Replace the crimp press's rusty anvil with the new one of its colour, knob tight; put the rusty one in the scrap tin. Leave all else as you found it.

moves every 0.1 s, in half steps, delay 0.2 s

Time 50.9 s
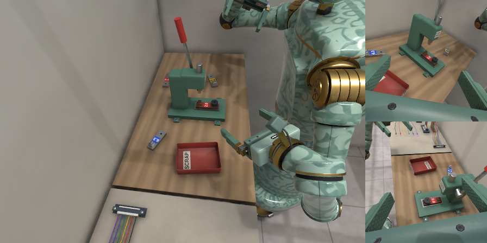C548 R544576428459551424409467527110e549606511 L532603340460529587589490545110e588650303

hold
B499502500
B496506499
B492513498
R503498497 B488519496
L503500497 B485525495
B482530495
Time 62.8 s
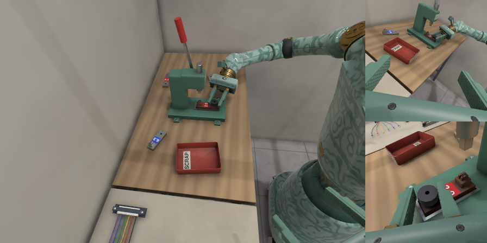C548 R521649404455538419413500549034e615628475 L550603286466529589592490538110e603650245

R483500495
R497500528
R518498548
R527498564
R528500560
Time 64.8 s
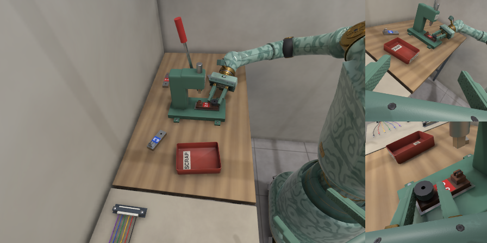C548 R523648410455537419412500548034e616628475 L551603285466529589592490539110e603650245

R483500448
R474500432
R473500436 L500500500
R477500461 L498506512494504499500
R483498495 L493512527488508498500
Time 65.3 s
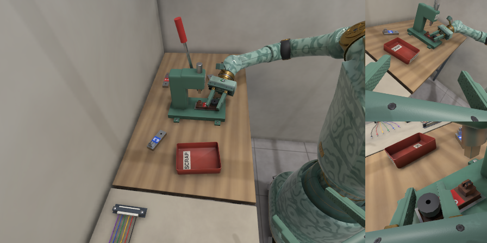C548 R519649400455538419412499548034e613629473 L550603285466529589592490539110e603650245

R499498530 L487522550480512496500
R519498552 L479530569474514495500
R529502564 L478534579472518497500
R530500558 L475536581474518497500e444466486
R527500531 L473536582476518500500e434466494
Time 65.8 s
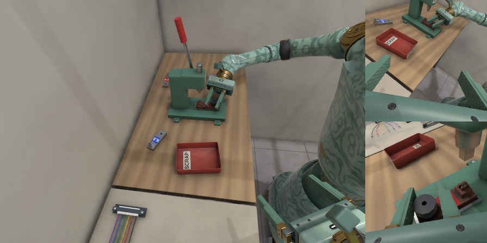C548 R520648406456537418412500548034e614628474 L546610300478547585596494528110e596644240

R522500500 L473534584478520500497e426464503
R504500468 L472534586482520501500e424470517
R481500450 L470534588487518502500e425484531
R475500435 L470532590495518503500e432498549
R475500438 L471530592499518504500e440510560
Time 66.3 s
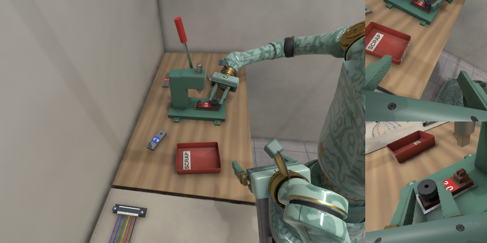C548 R523648407455537419413499549035e617628476 L539619322493562578599497512107e580636241

R476500465 L471528592505520505500e449516568
R480500496500500498500 L471528594509520504500e459522572
R496498524507500497500 L471528592512518502500e466522575
R515498539511500494500 L474524587514518501500e475522573
R522498547514500492500 L480518567512514500500
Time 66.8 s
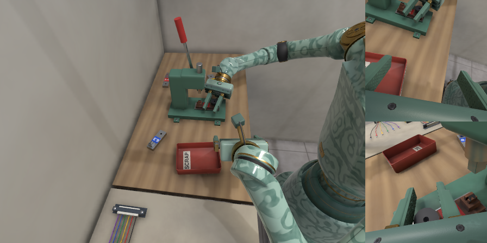C548 R516649398456538419412500548034e608630470 L531629347506560579600499494107e564639257

R521496542513500494500 L486512546508508501500
R518496524513500494500 L494504523
R513496506513500494500
R509498497509500496500
L500500498
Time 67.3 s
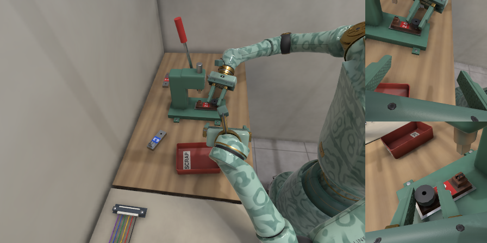C548 R521648407459552425412500548034e611622476 L527633360513555583599500485107e560642270

hold
hold
R500498500
R500496500500500500466
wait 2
R500500500
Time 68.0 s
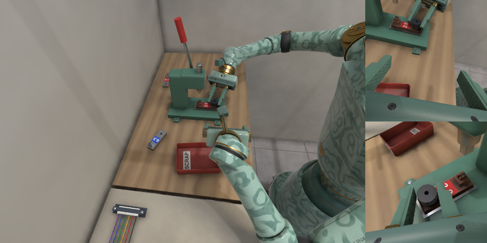C548 R522648407459553426412500548028e611621476 L527633360513555583599500485107e560642270

R500498500
R502494500
R502490500
hold
hold
hold
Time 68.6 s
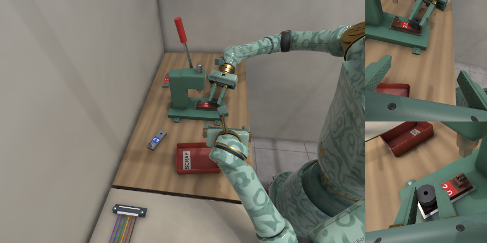C548 R522647407459553426412500548027e611621477 L527633360513555583599500485107e560642270

hold
hold
R500496498
hold
hold
R502498500
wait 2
R502490500
R504482501
R510482510
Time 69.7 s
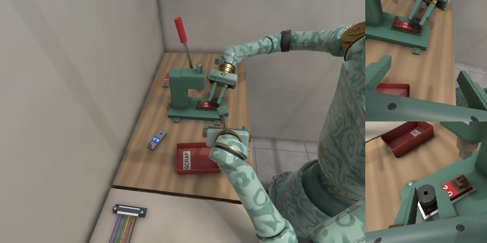C548 R522646407459553426412500548027e611621477 L527633360513555583599500485107e560642270

R520484522 L502498502
R537490541 L498500512
R554498559 L493502525
R563510568 L485506548
R563522568 L479510569
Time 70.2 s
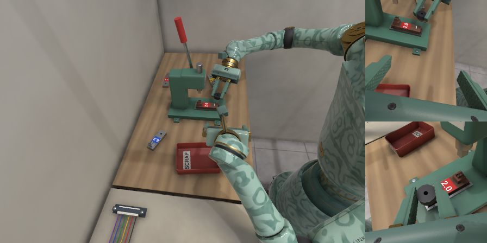C548 R526642412459553426412500548027e616618480 L527633361513555583599500485107e560642271

R551536556 L475512581
R537544541 L474512587502500500500e482496576
R520548524 L472512588e485494581
R507548507 L472512586e486488579
R502536500 L473510582
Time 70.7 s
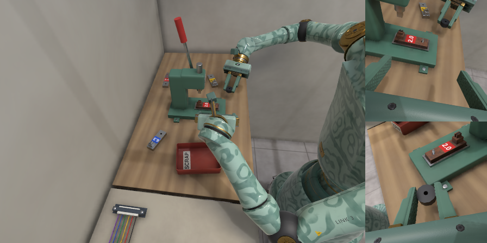C548 R541650428459553425412500548027e634614486 L521636379513554583599500484107e554641286

R500520500 L476510577
L483508558
L490504535
L495500515
hold
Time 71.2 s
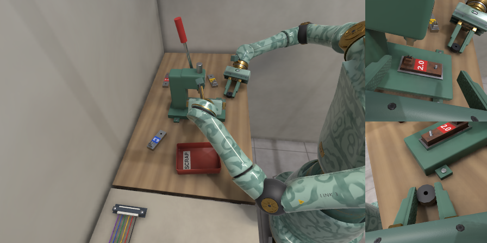C548 R542658429459553425412500548027e634617485 L515640401514554583599500484107e551636306

hold
hold
hold
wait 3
R502498498500500500516 L503508507
L506520513
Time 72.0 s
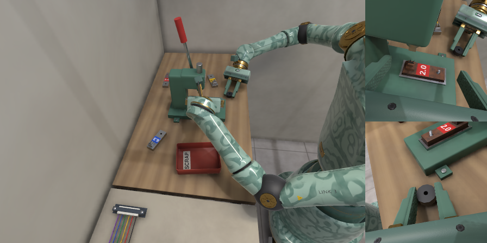C548 R541658429459553426412500548027e634617485 L514640402513554583599500485107e551636306

R500498500 L510534524
R500498500 L510544532
L509542528
L507534518
L504522511
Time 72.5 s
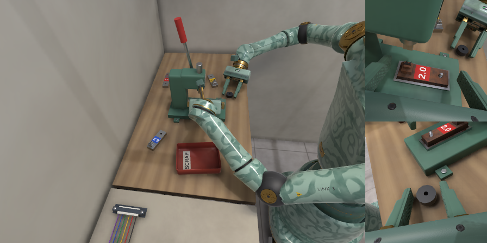C548 R541657429459553426412500548043e634617485 L516648408513554583599500484107e553638309

L503514507
hold
L500502500
L500500500500500500494
hold
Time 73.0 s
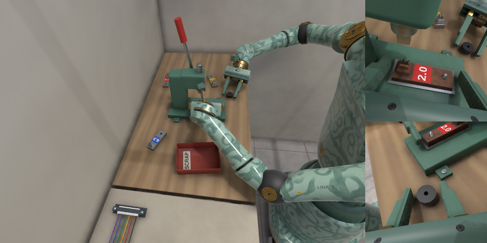C548 R542657429459553426412500548043e634617485 L517653411513554583599500484107e555639312

hold
L500498498
L500498498500498500460
L500498498500498500460
L500498500500500500490
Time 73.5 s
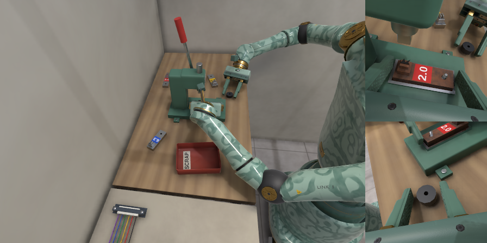C548 R542657429459553426412500548043e634617485 L517653411513554583599500485091e555639312

L500498500500500500490
L502498500500500500490
Le505504505
hold
hold
R502482500 L500484498
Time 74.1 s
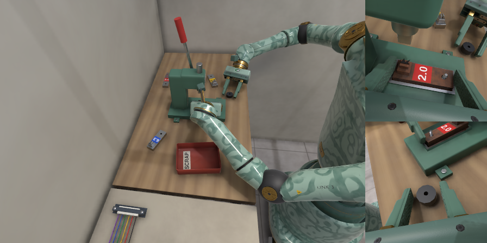C548 R541657429459553426412500548043e634617485 L517653411513554583599500485092e556640312

R502462500 L500468498
R500442500500502500500 L502460498
R491432503500504500508 L503466496
R467448512500516500500 L499476484
R443474524500528498508 L496490465
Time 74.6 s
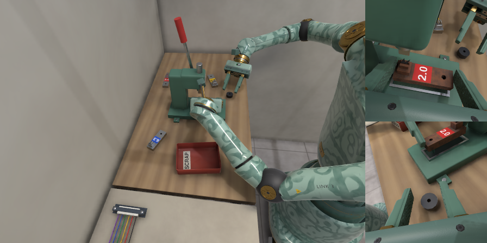C548 R541648429458553426413500549043e635614486 L517647410513555583599500485092e554638312

R429490532500534498500 L492494442
R427494534502536500507 L488494421
R427496534502538500500 L486494408502498500500e504516434
R425496535500538500508e465498494 L483498403500494500500e510518431
R424496537500538500500e461498491 L480500399500492500500e511512427
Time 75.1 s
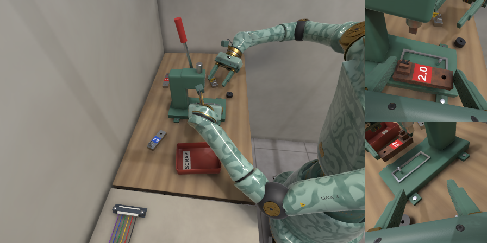C548 R522642438439554443432500573066e627613485 L514645393512554583599500486092e553640298

R426494537502538498507 L478500398500492500500e514508425
R428496538502538498500 L480500397500492500500
R426496537502540500508 L480500397502492500500
R426496537502540500500 L480502399502492500500
R428496540502538500507 L481502405500492500500
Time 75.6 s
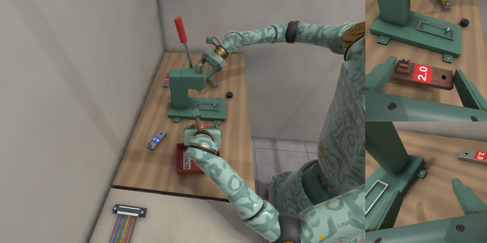C548 R502641448423555467461501592089e616614481 L508646366505554584600500494092e557642278

R430498540500538498500 L485500428500492500500e516498458
R430498540500538498507 L490498453e512500478
R430496538502540500500 L496498477
R432496537502538500504
R444498530502532498500
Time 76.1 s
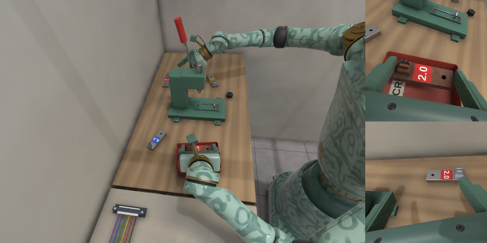C548 R484641458417556493492501600103e603615475 L504646349500554584600500499092e561642268

R461498523502524498500
R481498513
R495498505
hold
hold
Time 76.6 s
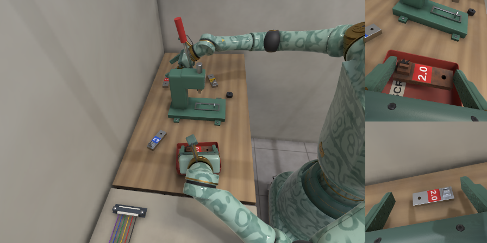C548 R473640464418556511513500599107e591614466 L504646349501554584600500499092e561642267

L500512498
L499528496500498500500
L499542496
L501546496
L500534498
L502518500
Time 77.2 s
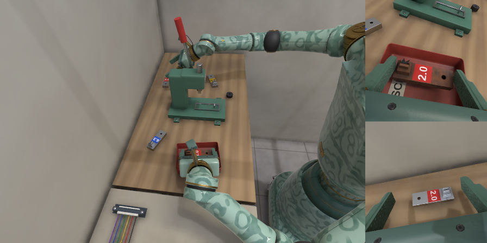C548 R473640464418556511513500599107e591614466 L504652348500554584600500500092e563643267

L502506500
hold
hold
hold
R494514501500502500500 L502500500500500500512
R485530503 L502498500
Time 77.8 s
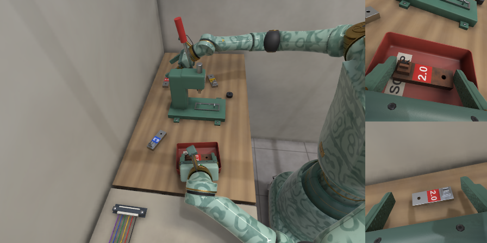C548 R473640464418556511513500599107e591614466 L504658348500554584600500500092e564645267

R477544504 L500488500
R477550506500502502500 L500470498
R483546503 L504450499
R489536502 L509434497500500500495e485484495
R494526501 L527434495e496490489
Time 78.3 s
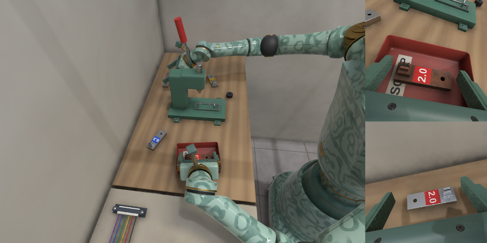C548 R469649465418556512514500599107e587617460 L504655348500554584600500500104e564644267

R498518502500500500494 L548442492500500500488e510498479
R500508500 L569452490
R500502500500500500460 L581458488500500500493
R500498500500500500460 L586462487
R502498500500500500490 L579466488500502498497
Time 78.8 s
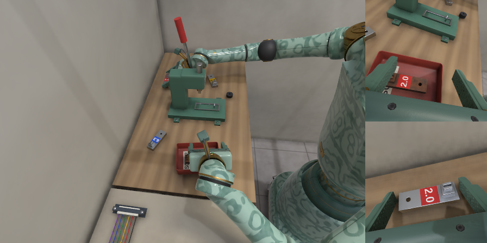C548 R467656465418556512514500599091e585619456 L515638346499555584600500501083e566642260

R502498500500500500490 L559474490e519506485
R502498500500500500490 L538482495
L520492500
L508498499
hold
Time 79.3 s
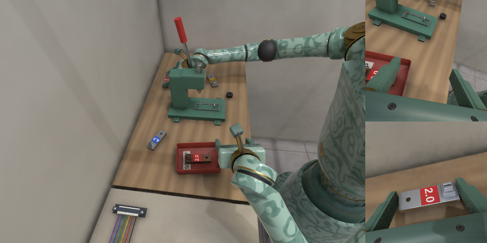C548 R467656465418556512514500599092e585619456 L530630344499555584600500501080e570643256

hold
R500482500
R502464498
R503444496500498502500
R507438493500494502500
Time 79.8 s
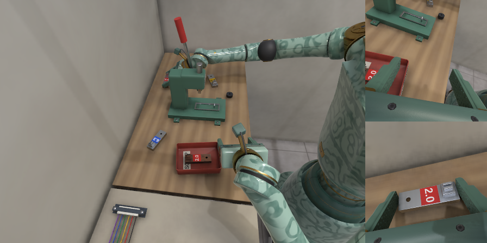C548 R467656465418556512514500599092e585619456 L531630344500554584600499500080e571643256

R517450487502486500500
R526468478502476500500
R533486473500470500500
R536492470500466500500
R538494468500464502500
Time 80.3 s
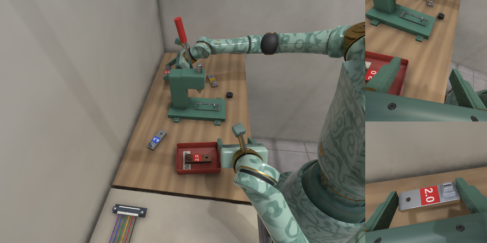C548 R470644463417556504504499600092e588615463 L531630344500554584600499500080e571643256

R541494467500462502500
R540496469500464500500
R540496469500464500500
R540494469500464502500
R540494469500464502500
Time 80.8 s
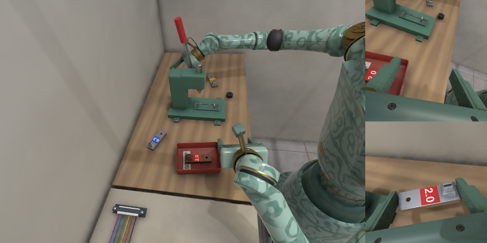C548 R481643453422556474468500595092e597615471 L531630344500554584600499500080e571643256

R542496469500464500500
R542496469500464500500
R542496469500464500500
R542496469500462500500
R544494471498462502500
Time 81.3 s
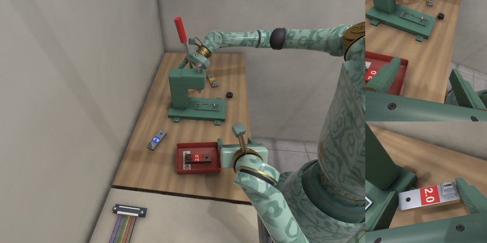C548 R491642446433557452441500581092e600615473 L531630344500554584600499500080e571643256

R544494471498464502500
R544494471500464500500
R544496471500464500500
R544496471500464500500
R545496474500464500500
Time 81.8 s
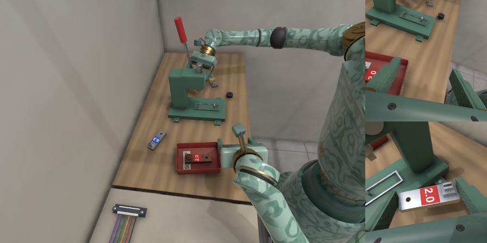C548 R503641437456556430416500554092e600614473 L531630344500554584600499500080e571643256

R545496474498464500500
R543496473498464500500
R537496476500470500500
R530496483500478500500
R516498491500488500500
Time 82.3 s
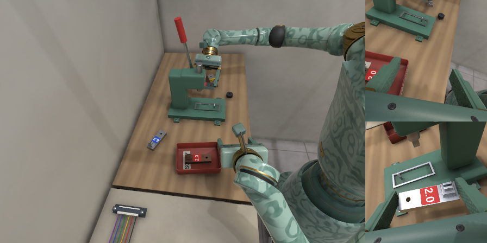C548 R515641429481556420403500523092e598612473 L531630344500554584600499500080e571643256

hold
R502498498
hold
R502496500
R500496498
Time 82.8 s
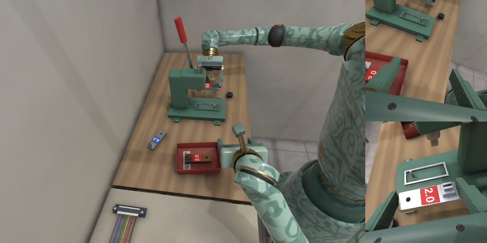C548 R518641428487556418401500516092e598612472 L531630344500554584600499500080e571643256

R500498488
R499500473
R496504453498498500500
R493506436
R494504434
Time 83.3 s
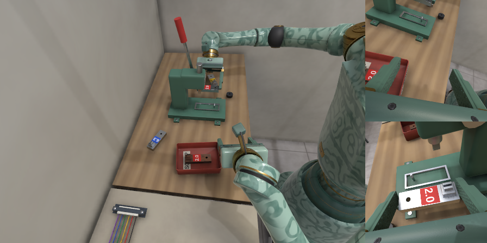C548 R517642424487556418401500516092e597612472 L531630344500554584600499500080e571643256

R494502442
R497500459
R499498473
R500496488
hold
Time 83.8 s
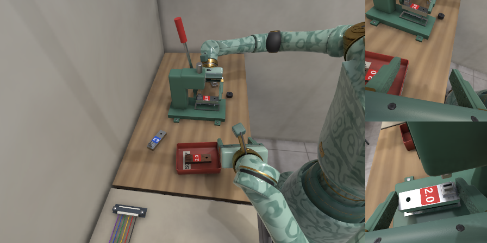C548 R515643408488556418401501515092e593616467 L531630344500554584600499500080e571643256

R502498500
hold
hold
R500500500
R500504500
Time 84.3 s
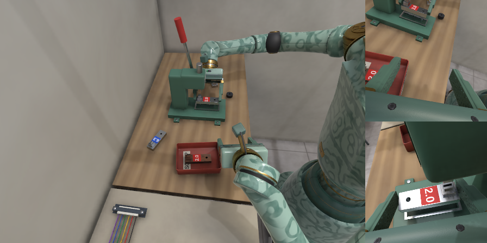C548 R515644408488556418401501515092e593616467 L531630344500554584600499500080e571643256

R502508500
R502508500
R502510500
R502512500
R500512500
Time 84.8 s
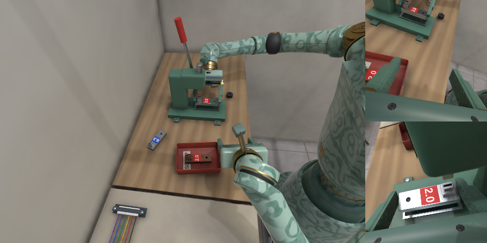C548 R515646408488556418401501515092e593617467 L531630344500554584600499500080e571643256

R500510500
R502504498
hold
hold
R502494500
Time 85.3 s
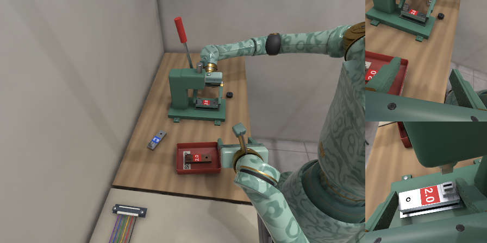C548 R515648408488556418401501515092e593618466 L531630344500554584600499500080e571643256

R502488500
R502490498
hold
R502500500
R502504500
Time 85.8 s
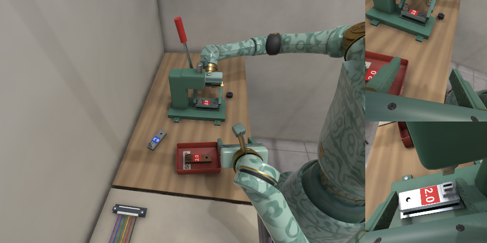C548 R515648407488556418401501515092e593618466 L531630344500554584600499500080e571643256

R502504500
hold
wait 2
R500502500
R500506500
R502508498
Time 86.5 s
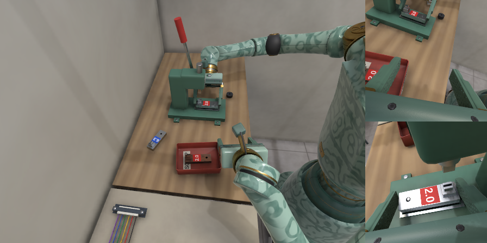C548 R515649408488556418401501515092e594618466 L531630344500554584600499500080e571643256

R502506498
R502502500
hold
hold
R500498498500500500515
